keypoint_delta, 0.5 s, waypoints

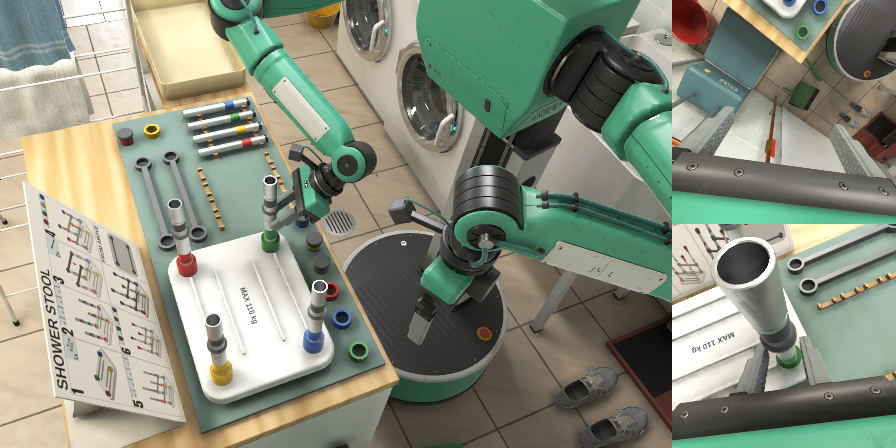R -44 927 750, -70 71 -10, -14 0 99, 36. L 203 675 406, 0 100 1, 65 -1 76, 110. Base. Camera 1906, 7 78 62, 100 -8 0

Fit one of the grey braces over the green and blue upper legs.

R542411501515525542545525543 L500500500 B500500500
